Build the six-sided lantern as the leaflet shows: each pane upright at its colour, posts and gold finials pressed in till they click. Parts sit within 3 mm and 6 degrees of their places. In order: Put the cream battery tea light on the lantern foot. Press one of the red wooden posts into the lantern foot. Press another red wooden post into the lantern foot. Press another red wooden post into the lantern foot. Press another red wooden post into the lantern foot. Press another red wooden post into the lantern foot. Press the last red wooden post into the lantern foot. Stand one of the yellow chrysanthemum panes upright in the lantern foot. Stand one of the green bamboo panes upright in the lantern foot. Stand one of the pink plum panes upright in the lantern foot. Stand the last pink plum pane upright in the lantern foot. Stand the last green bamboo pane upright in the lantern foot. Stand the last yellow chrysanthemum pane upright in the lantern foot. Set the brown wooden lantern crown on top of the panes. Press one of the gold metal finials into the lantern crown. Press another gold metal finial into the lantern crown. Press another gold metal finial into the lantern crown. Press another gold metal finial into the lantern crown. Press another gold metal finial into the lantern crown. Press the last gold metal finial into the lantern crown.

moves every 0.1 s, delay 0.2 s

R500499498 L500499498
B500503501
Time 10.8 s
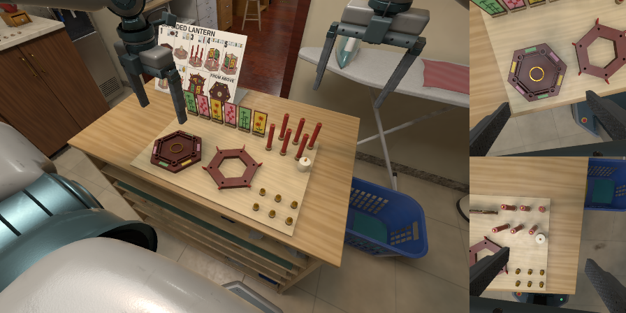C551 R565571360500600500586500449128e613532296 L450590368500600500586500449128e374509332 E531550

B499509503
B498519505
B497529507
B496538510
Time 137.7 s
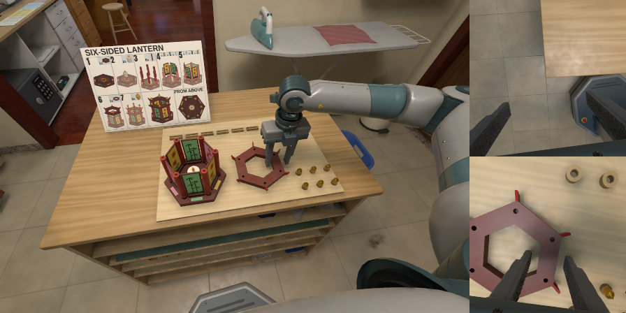C551 R535640362500600500599500517055e617570341 L371590294500600500597500525128e342509215 E486550

R500499499500500500460
R501499499500500500460
R501499500500500500460
R501499500500500500470
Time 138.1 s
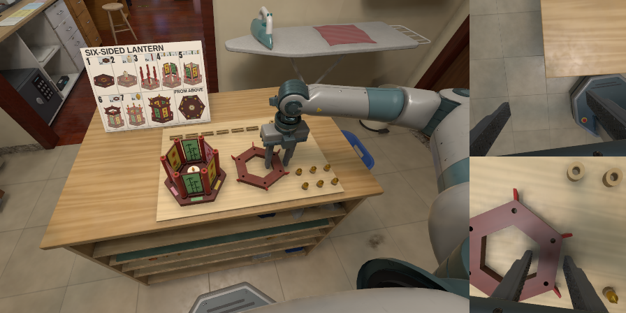C551 R535641362500600500599500517030e617570341 L371590294500600500597500525128e342509215 E486550

R501497500
R500484499
R500468499
R500450499
R500440498500501500500e500471505
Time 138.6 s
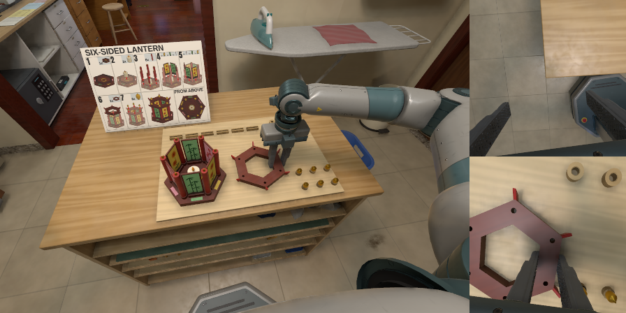C551 R535639362500600500599500517030e617568341 L371590294500600500597500525128e342509215 E486550

R497434498500504500500e497468507
R492434496500508500500e491467510
R481439492500511500500e481469515
R468446486499513500500
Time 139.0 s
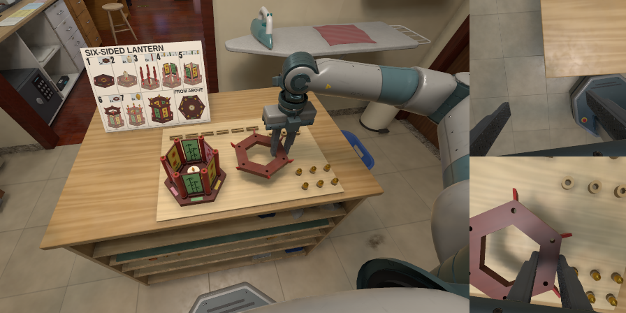C551 R535622362500600501599500516030e617561343 L371590294500600500597500525128e342509215 E486550

R455457481499514500500
R447469478500514501500
R442481477500514501500
R440489476500514501500
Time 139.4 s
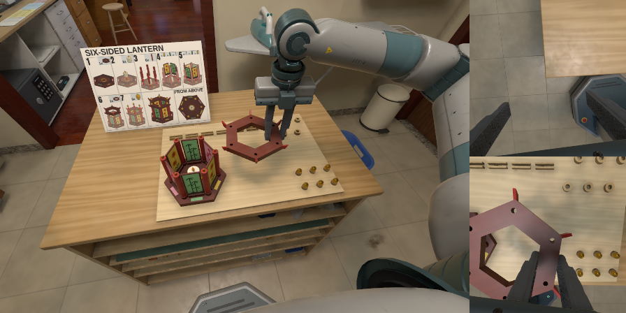C551 R523602358501600500600499499030e604550351 L371590294500600500597500525128e342509215 E486550

R439496475500515501500
R439502475500514501500e438497518
R441507475500514501500e439499514 Le500499502
R446511477500512501500e443501510
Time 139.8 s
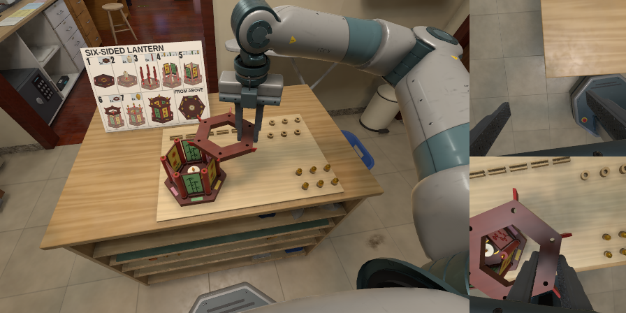C551 R503599350501600500598499482030e582547359 L371590294500600500597500525128e342509215 E486550

R458514482500510501500
R470513487500508502500
R484509493
hold
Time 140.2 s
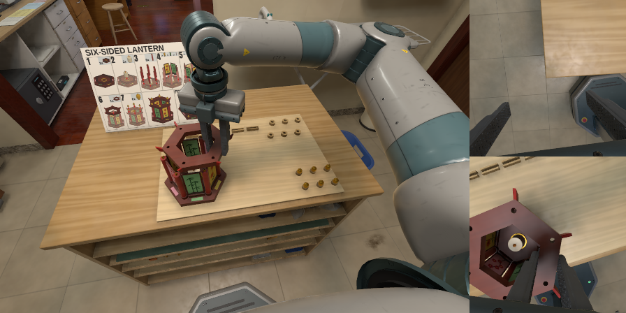C551 R486602343501600500595499469030e566548361 L371590294500600500597500525128e343509215 E486550

hold
R501499499
hold
hold
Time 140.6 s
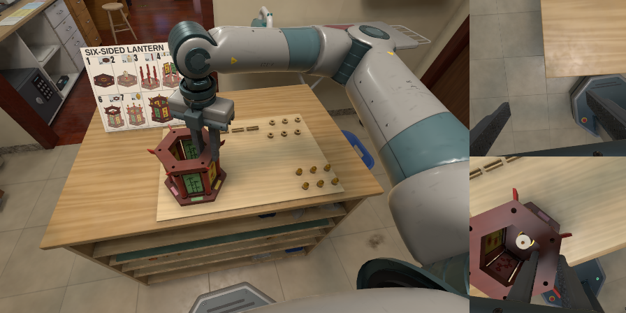C551 R482604342500600500594500466030e564549362 L371590294500600500597500525128e342509215 E486550

R501501499
R502503498
R502506498
R502507499
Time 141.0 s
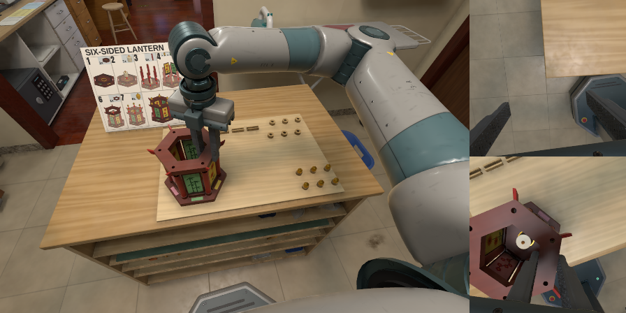C551 R483605342500600500594500466030e564549362 L371590294500600500597500525128e343509215 E486550

R501507499
R501506499
hold
R501501499
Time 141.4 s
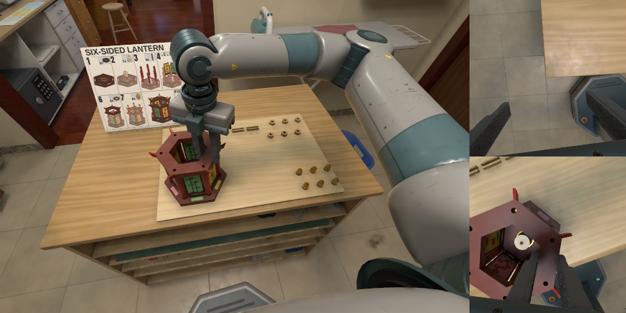C551 R483607341500600500594500466030e564551362 L371590294500600500597500525128e343509215 E486550

hold
hold
R501501500500500500525
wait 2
R501499499
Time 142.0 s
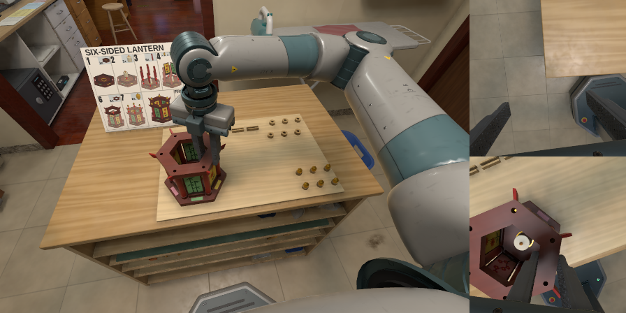C551 R483608342500600500594500466051e564551362 L371590294500600500597500525128e343509215 E486550

R501491499
R502477499
R506466500500501500500
R514464501500503500500
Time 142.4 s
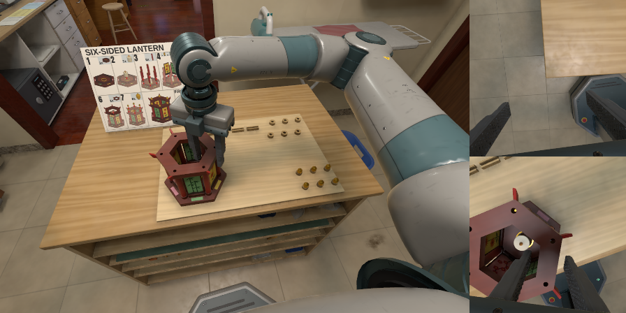C551 R483607341500600500594500466055e564550362 L371590294500600500597500525128e343509215 E486550

R528471504500505500500
R544481507500506500500
R556492509500506500500
R562501510500506500500
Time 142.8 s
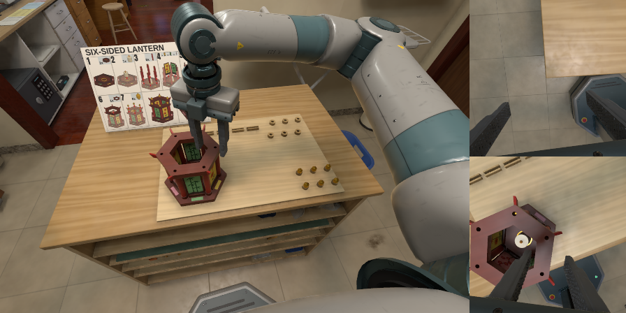C551 R488596343500600500593500462055e572544361 L371590294500600500597500525128e343509215 E486550

R563509509500507500500e563509483
R562515509500507500500e563510479
R561519509500507499500
R561523510500507499500
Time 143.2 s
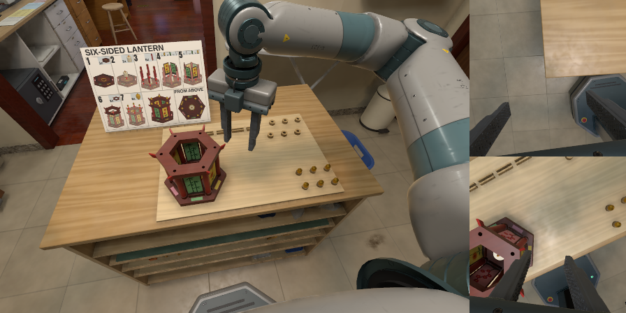C551 R508597346499600500589501455055e594546355 L371590294500600500597500525128e342509215 E486550

R560525510500507499500
R559529509500507500500
R556531509500507500500
R554535508500507500500
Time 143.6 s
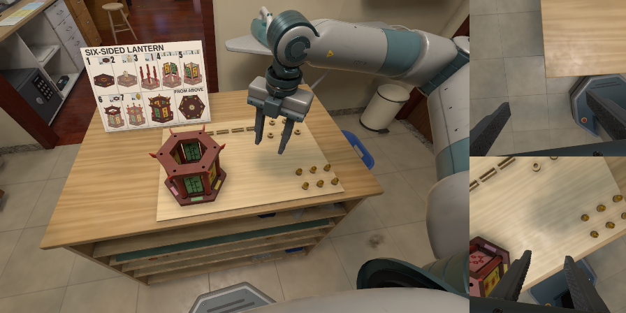C551 R528605350500600500585500448055e614552345 L371590294500600500597500525128e342510215 E486550

R549538507500507499500
R543541506500506499500e534513469
R533539505500506500479
R522534503501505500500
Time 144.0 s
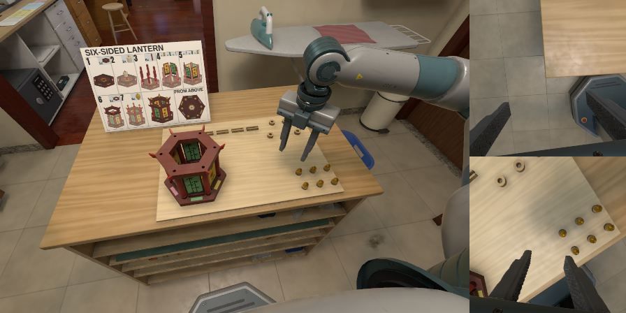C551 R544616352500600500581500442055e627557336 L371590294500600500597500525128e342510215 E486550

R512524502
R505513500
hold
hold
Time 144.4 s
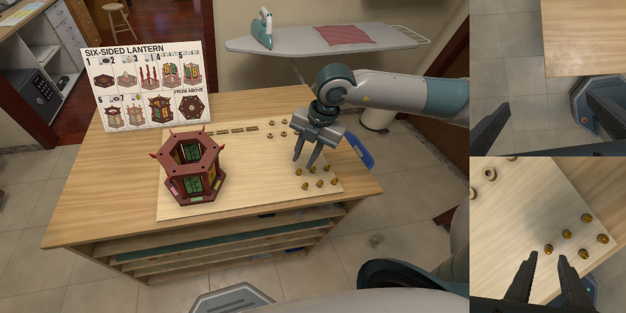C551 R553629354500600500578500437034e634561328 L370590294500600500597500525128e342510215 E486550

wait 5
R500500500
hold
hold
R500499499
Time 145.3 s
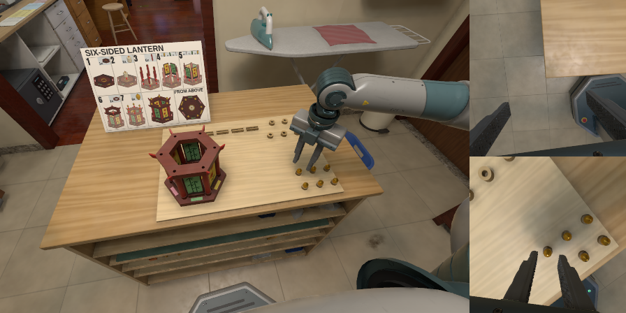C551 R553629354500600501578500437034e634561328 L371590294500600500597500525128e342509215 E486550

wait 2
R500510499
R500520499
R500527499
R501524500
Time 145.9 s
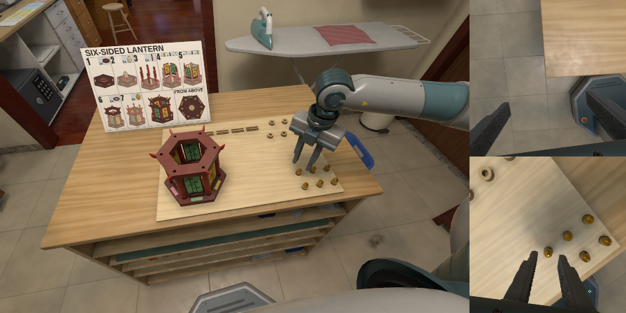C551 R553632354500600500578500437034e634563328 L371590294500600500597500525128e342509215 E486550

R501516499500500500500
hold
hold
R500499500500500500465
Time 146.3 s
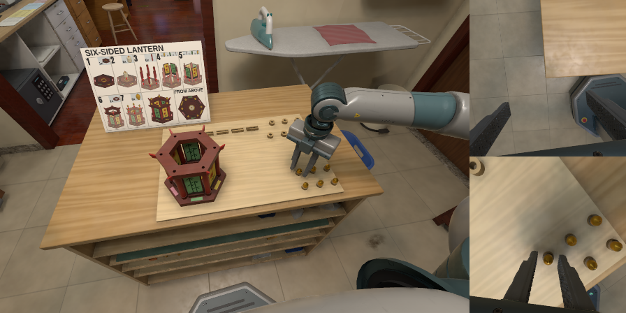C551 R553639354500600500578500437034e634565328 L370590294500600500597500525128e342509215 E486550

hold
hold
hold
R500497500
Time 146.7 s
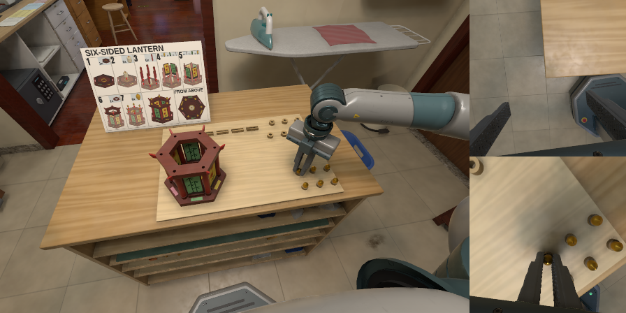C551 R553639354500600500578500437014e633565328 L371590294500600500597500525128e342510215 E486550

R500484499
R498468499500501500500
R491452496501502500500
R482445492500504500500e487479516
R469445488500505500500e475478526
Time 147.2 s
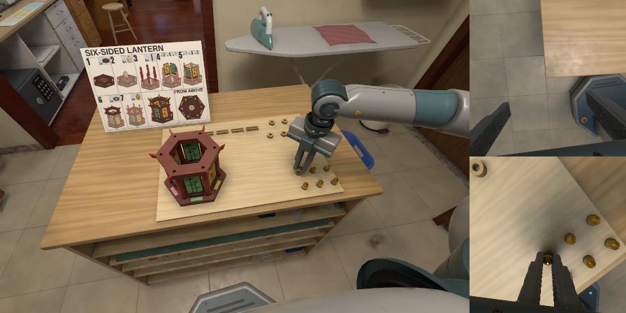C551 R552633354500600500577500436014e633562329 L370590294500600500597500525128e342509215 E486550

R459450486499505500500e463479534
R450456484499505500500e454483539
R446461484499505500500e447484540
R442466485500505500500e442481540
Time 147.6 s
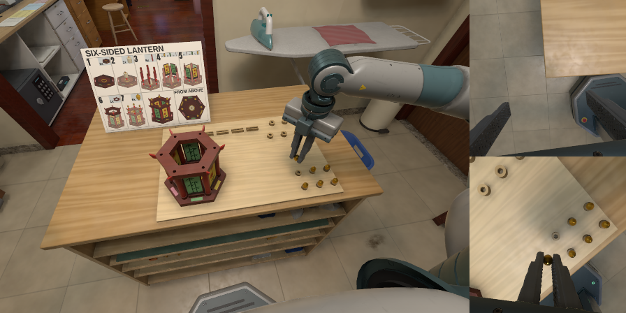C551 R542615351500600500574500432014e623555339 L370590294500600500597500525128e342510215 E486550

R440469486500505500500
R439473487500506500500
R437476488500506501500
R436479489500505501500
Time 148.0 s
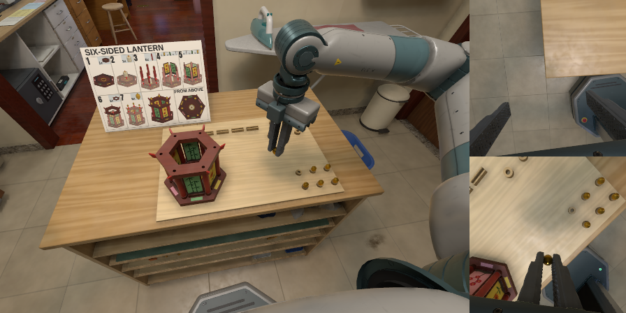C551 R522603346501600500569500428014e602549352 L371590294500600500597500525128e342509215 E486550

R435481491500505501500
R434484493500505501500
R434486495500505501500
R434489496501505501500e431487507
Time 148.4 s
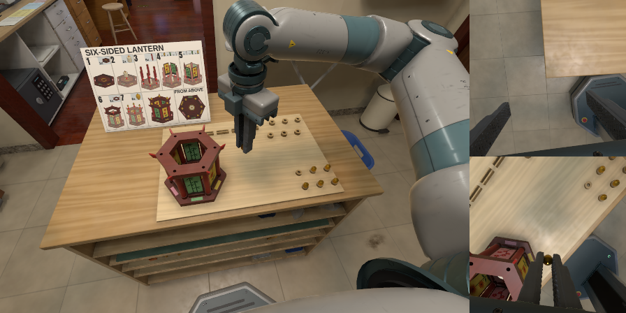C551 R500596343501600500564499423014e578544360 L371590294500600500597500525128e342509215 E486550

R434491498501505501500e432488503
R433495500501506501500e434491500
R433499502500506501500
R436506504500505501500
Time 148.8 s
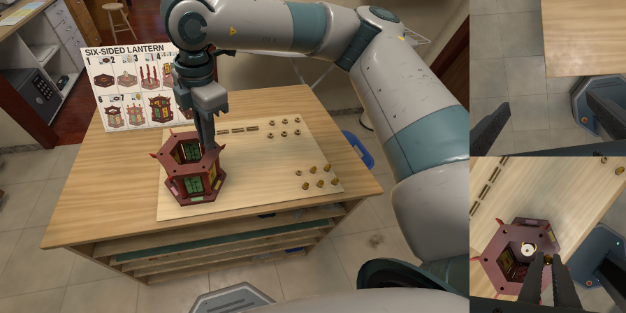C551 R477593342501600500560499420014e555540361 L371590294500600500597500525128e343509215 E486550

R443513505501504501500
R457519505501504502500
R473521504
R488516502501502501500
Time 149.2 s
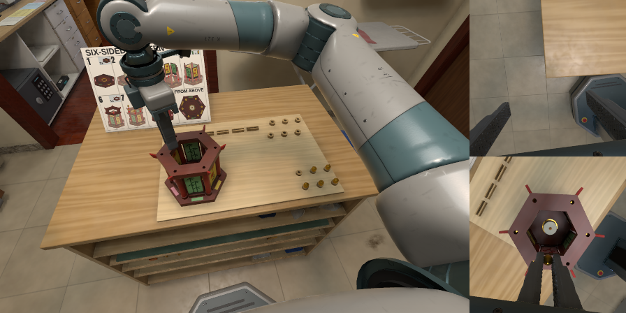C551 R456595343501600499555499416014e536541359 L371590294500600500597500525128e343509215 E486550

hold
R501502500
hold
hold
